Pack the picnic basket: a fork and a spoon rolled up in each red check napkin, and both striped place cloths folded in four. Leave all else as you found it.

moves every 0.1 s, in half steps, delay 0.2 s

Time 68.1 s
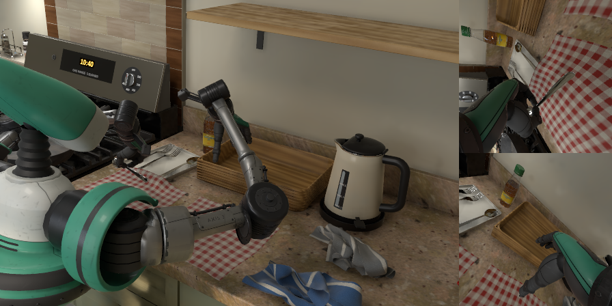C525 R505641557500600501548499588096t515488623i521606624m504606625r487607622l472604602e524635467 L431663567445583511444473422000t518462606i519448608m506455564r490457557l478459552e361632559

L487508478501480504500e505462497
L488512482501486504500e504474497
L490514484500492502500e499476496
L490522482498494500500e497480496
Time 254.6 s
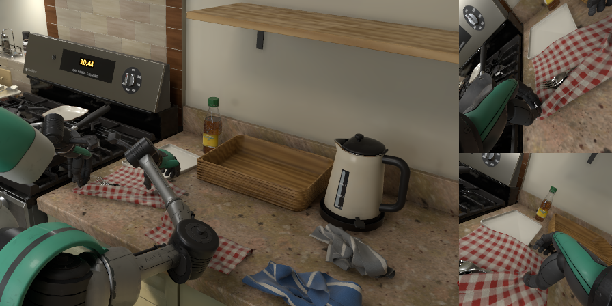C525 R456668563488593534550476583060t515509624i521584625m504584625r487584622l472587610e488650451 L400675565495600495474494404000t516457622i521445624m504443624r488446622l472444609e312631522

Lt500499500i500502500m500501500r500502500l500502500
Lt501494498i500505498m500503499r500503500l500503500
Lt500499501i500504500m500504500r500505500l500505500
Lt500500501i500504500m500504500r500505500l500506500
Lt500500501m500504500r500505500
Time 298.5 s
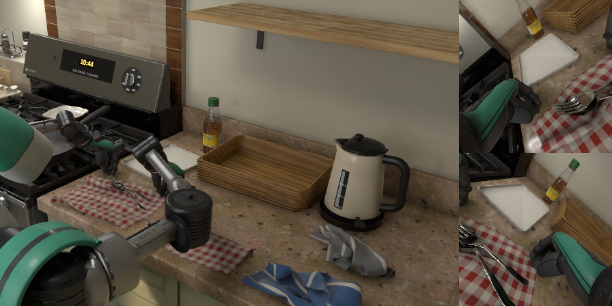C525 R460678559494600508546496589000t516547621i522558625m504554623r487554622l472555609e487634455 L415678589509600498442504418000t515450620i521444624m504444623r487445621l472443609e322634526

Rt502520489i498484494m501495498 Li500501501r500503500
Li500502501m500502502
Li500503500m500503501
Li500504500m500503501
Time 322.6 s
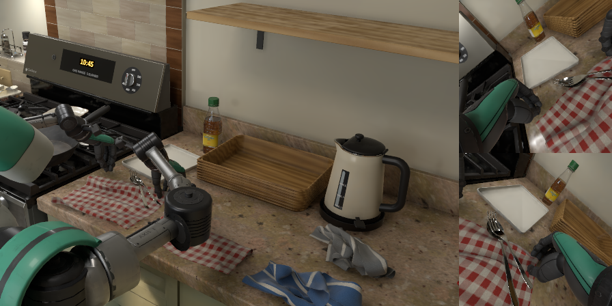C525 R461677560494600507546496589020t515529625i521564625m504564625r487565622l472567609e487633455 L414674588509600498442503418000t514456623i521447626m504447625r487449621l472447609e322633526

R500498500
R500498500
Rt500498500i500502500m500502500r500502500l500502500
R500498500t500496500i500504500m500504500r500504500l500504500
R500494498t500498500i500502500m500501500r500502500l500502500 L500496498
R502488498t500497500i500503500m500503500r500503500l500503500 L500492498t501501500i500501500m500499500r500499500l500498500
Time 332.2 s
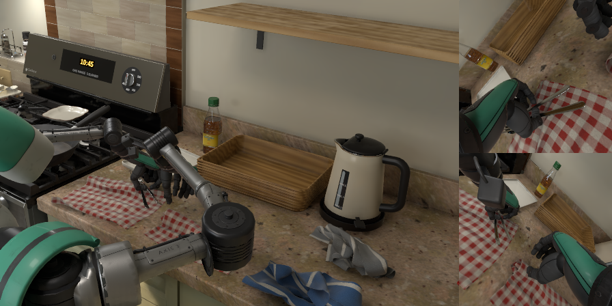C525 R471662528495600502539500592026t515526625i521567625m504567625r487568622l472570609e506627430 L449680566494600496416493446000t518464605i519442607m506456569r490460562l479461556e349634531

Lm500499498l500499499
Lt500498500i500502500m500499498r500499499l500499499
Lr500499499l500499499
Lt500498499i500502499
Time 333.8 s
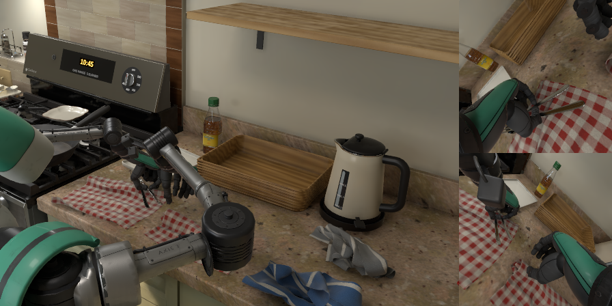C525 R471662528495600502539500592026t515526625i521567625m504567625r487568622l472570609e506627430 L449680566495600496416493446000t517462605i519443607m506455565r490458558l478459553e349634531

L500484498
L498486500
L498490500
L500492500
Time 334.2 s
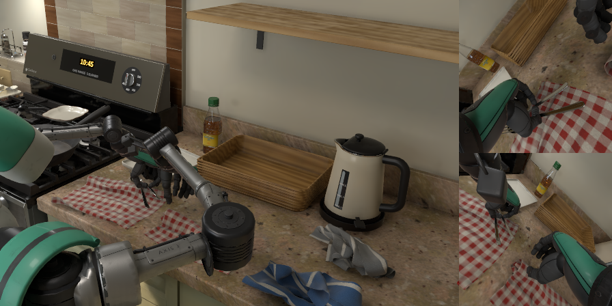C525 R471662528495600502539500592026t515526625i521567625m504567625r487568622l472570609e506627430 L449678566495600496416493446000t517461605i519443608m506455565r490458558l478459553e349633531

hold
hold
hold
L500496500e500490500
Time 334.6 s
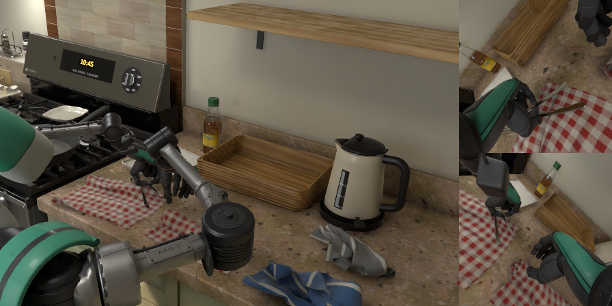C525 R471662528495600502539500592026t515526625i521567625m504567625r487568622l472570609e506627430 L449676566495600496416493446000t517461605i519443608m506455565r490458558l478459553e349633531

L500492500
L500486500
L500482498
L495480497
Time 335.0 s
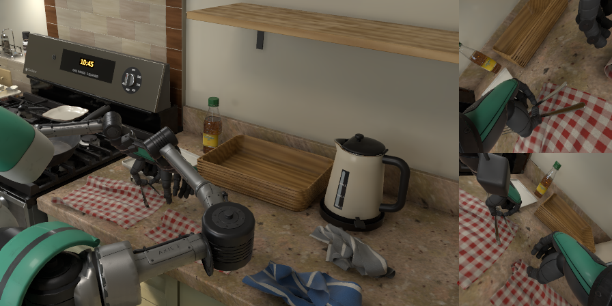C525 R471662528495600502539500592026t515526625i521567625m504567625r487568622l472570609e506627430 L449676566495600496416493446000t517461605i519443608m506455565r490458558l478459553e349631531

L491482496500496500500
L480486490502490500500
L468490484502486500500
L461494481502482500500
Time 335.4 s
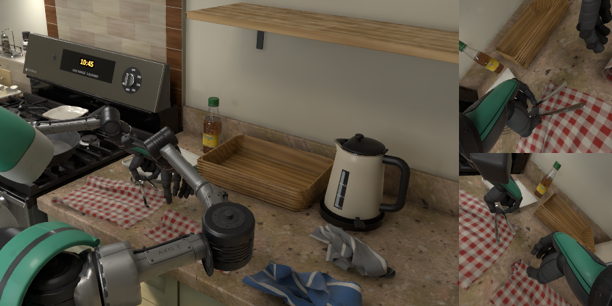C525 R471662528495600502539500592026t515526625i521567625m504567625r487568622l472570609e506627430 L448672565495600496417494444000t517461605i519443608m506455565r490458558l478459553e348630531

L459496480502480500500
L457498478502480500500
L457498478500480498500
L459500478500480498500
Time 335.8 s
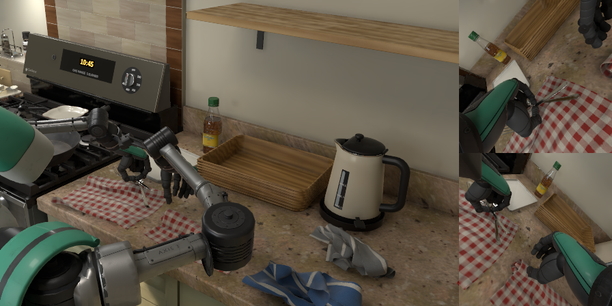C525 R471662528495600502539500592026t515526625i521567625m504567625r487568622l472570609e506627430 L439671561496600498426496433000t517461605i519443608m506455565r490458558l478459553e340629531

L463500477500484500500
L468504474500486502500
L472506473500488500500e474494493
L474508471500490500500
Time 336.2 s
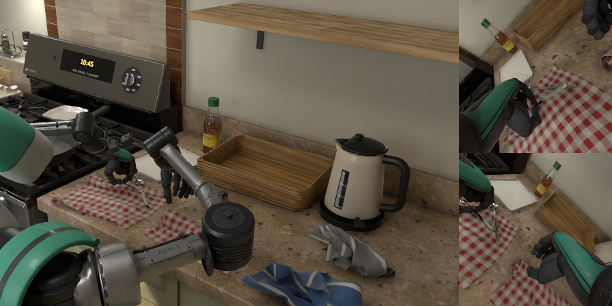C525 R471662528495600502539500592026t515526625i521567625m504567625r487568622l472570609e506627430 L431671557498600497435497424000t517461605i519443608m506455565r490458558l478459553e331630529

L474506473500490500500
L476508474498490502500
L476508474498492502500
L482504481500494500500
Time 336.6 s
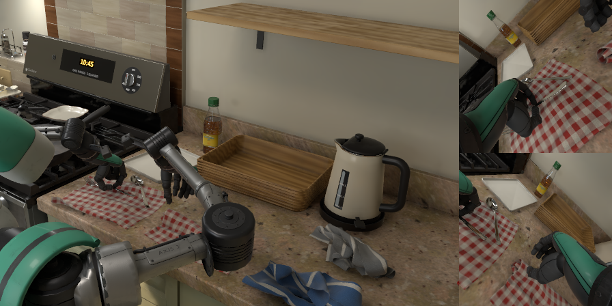C525 R471662528495600502539500592026t515526625i521567625m504567625r487568622l472570609e506627430 L425673551499600498442497419000t517461605i519443608m506455565r490458558l478459553e326629528

L489502488500496500500
hold
hold
hold
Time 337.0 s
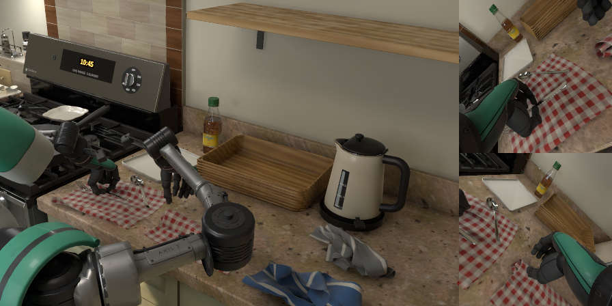C525 R471662528495600502539500592026t515526625i521567625m504567625r487568622l472570609e506627430 L422674548498600497445497417000t517461605i519443608m506455565r490458558l478459553e323630527

L500502498
L498508498
L498514498
L498518500
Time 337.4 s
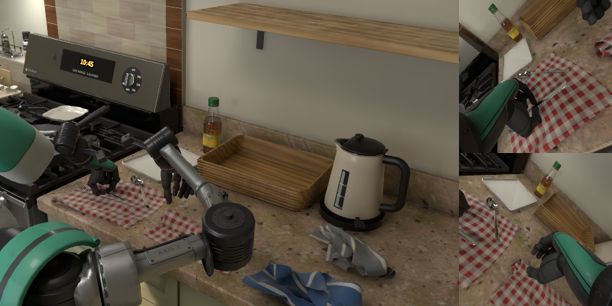C525 R471662528495600502539500592026t515526625i521567625m504567625r487568622l472570609e506627430 L422675547498600497445497417000t517461605i519443608m506455565r490458558l478459553e323630527

L498520500
L498520498
L500516498500498500500
L500512500
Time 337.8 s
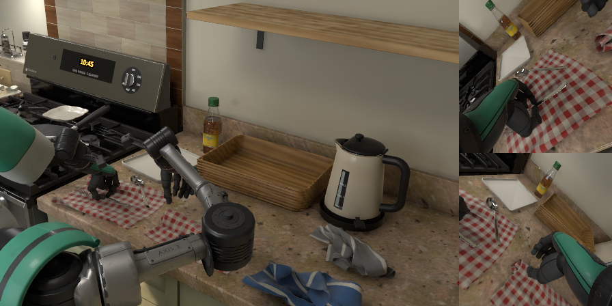C525 R471662528495600502539500592026t515526625i521567625m504567625r487568622l472570609e506627430 L421679547498600497445497417000t517461605i519443608m506455565r490458558l478459553e322631526

L500508500
hold
L500502498
hold
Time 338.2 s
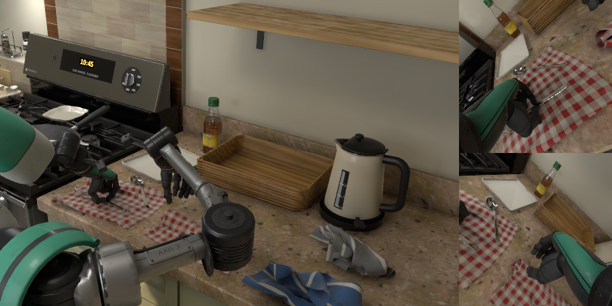C525 R471662528495600502539500592026t515526625i521567625m504567625r487568622l472570609e506627430 L422681547498600497446497416000t517462605i519444607m506455565r490458558l478459553e322632527

hold
L500500500
hold
Lt500499500i500501500
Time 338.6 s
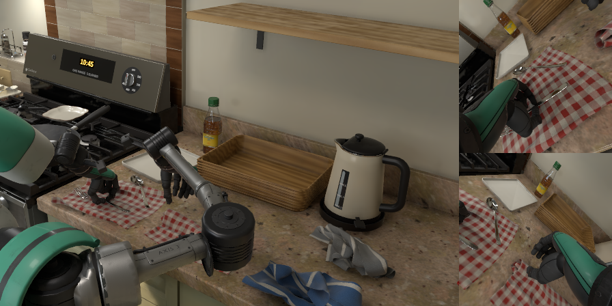C525 R471662528495600502539500592026t515526625i521567625m504567625r487568622l472570609e506627430 L421681547498600497446497416000t517462606i519444607m506455564r490458558l478459553e322632526

Lt500501500i500499500
Lt500502500i500498500
Lt500502500i500497500
Lt500504500i499496500m500500502r500501502l500501501
Lm500501505r500500502l500501504
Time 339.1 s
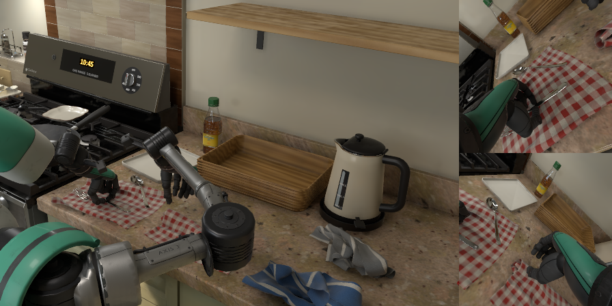C525 R471662528495600502539500592026t515526625i521567625m504567625r487568622l472570609e506627430 L421681547498600497446497416000t517463606i519442607m506455564r490458558l478459553e322632527

Lm500500506r501503504l500500503
L500498500t500504501i500497501m500500503r501502504l500500503
L500492500m500500502
L500486500i500498500m500500502r500499504l501501503
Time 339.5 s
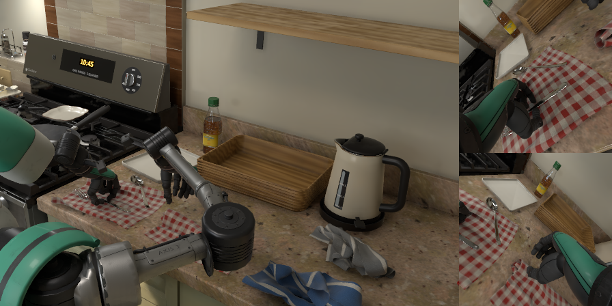C525 R471662528495600502539500592026t515526625i521567625m504567625r487568622l472570609e506627430 L421681547498600497446497416004t517466606i518439607m506456569r490459560l478460556e322632526

L500480500m500500504l501501503
L500476500500502500500
L505474505500506500500
L513476512500512500500m500500501e509486502
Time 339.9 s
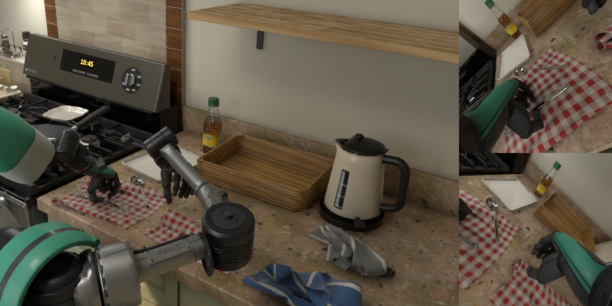C525 R471662528495600502539500592026t515526625i521567625m504567625r487568622l472570609e506627430 L422679547498600497446497416008t517469607i518436608m506456572r490460565l479460559e322632527

L525478521500522500500
L532482528498530500500
L537484531498534500500
L537484531500534500500
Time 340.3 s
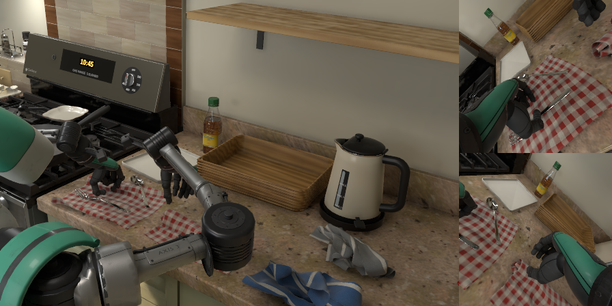C525 R471662528495600502539500592026t515526625i521567625m504567625r487568622l472570609e506627430 L424674550498600497438496422009t517470607i518436608m506456574r490460566l479461560e324630527

L535490530500532500500
L533498530500528500500
L533504530500526500500
L531508530500526500500
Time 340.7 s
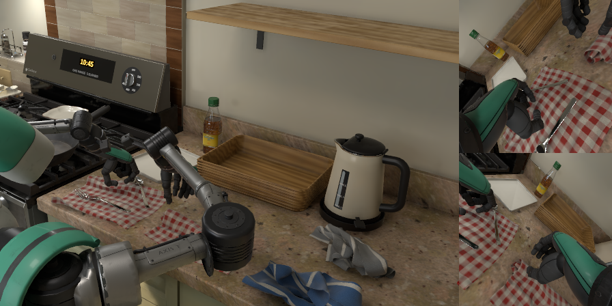C525 R471662528495600502539500592026t515526625i521567625m504567625r487568622l472570609e506627430 L432671556496600497421495439009t517470607i518436608m506456574r490460566l479461560e330629529

L531510530500526498500
L528508529502526498500
L523506522502520498500
L515504513500512500500e521498502
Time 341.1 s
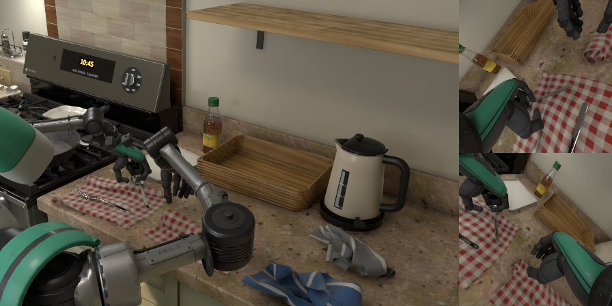C525 R471662528495600502539500592026t515526625i521567625m504567625r487568622l472570609e506627430 L440673563495600497409494458009t517470607i518436608m506456574r490460566l479461560e340632531

L507502507500506500500
hold
hold
hold
